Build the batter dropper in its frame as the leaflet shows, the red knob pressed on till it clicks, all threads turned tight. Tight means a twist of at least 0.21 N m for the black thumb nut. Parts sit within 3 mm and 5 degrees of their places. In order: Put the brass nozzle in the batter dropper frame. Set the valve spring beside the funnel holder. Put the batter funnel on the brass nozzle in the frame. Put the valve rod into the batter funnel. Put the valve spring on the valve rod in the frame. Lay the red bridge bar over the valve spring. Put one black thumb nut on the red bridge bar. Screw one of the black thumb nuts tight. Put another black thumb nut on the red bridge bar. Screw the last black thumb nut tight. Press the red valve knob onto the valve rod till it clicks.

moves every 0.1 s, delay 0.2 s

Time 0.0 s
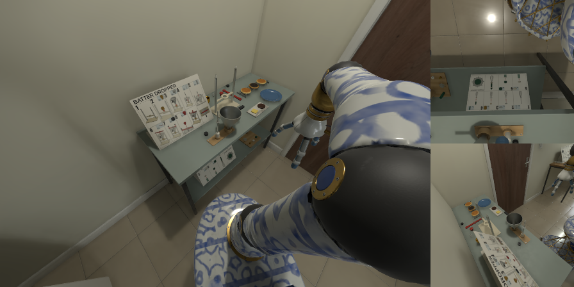C551 R570604329500600499402500479142t500418647i571541647m429541647e532530259

hold
R500498500
R500492500e500492500
R500485500e500484500
R500479500e500479500
R500474500e500479500
R500474500e500479500
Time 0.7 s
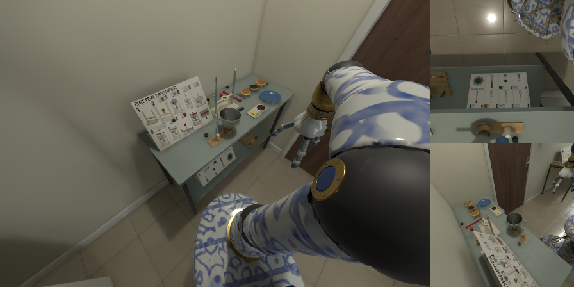C551 R570603329500600499402500479142t500418647i571541647m429541647e532531259

R500478500e500479500
R500479500e500479500
R500479500e500479500
R500479500e500479500
R500479500e500479500
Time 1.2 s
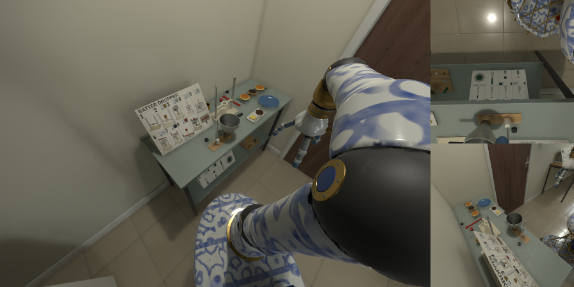C551 R570602329500600499402500479142t500418647i571541647m429541647e532531259

R500479500e500479500
R500480500e500479500
R500483500e500479501
R500489500e500481501
R500495500
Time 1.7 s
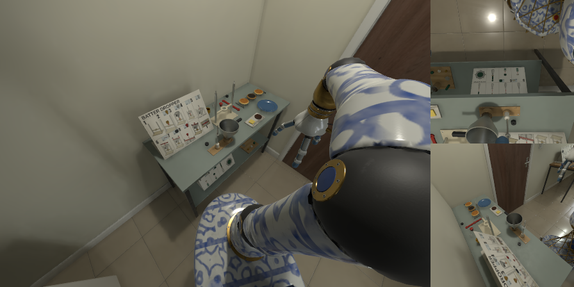C551 R570602329500600499402500479142t500418647i571541647m429541647e532531259

hold
hold
hold
hold
hold
B502497502
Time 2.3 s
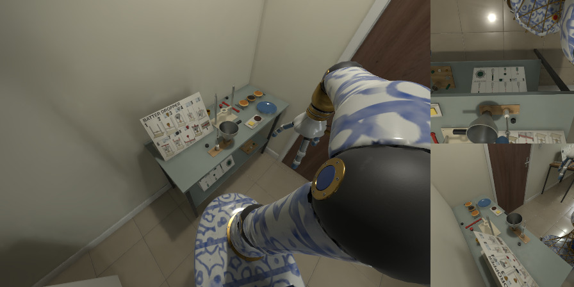C551 R570604329500600499402500479142t500418647i571541647m429541647e532530259

B505491505
B508485509
B511480513
B514474516
B517469520
